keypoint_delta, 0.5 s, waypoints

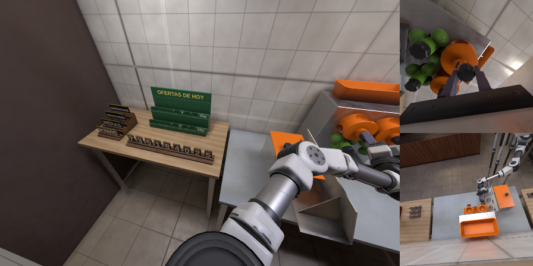R 704 382 411, 35 -8 93, -65 -74 18, 37. Base. Camera 718, 0 65 76, 100 0 0

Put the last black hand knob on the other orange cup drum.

R515510500493493503509511499 B500500500
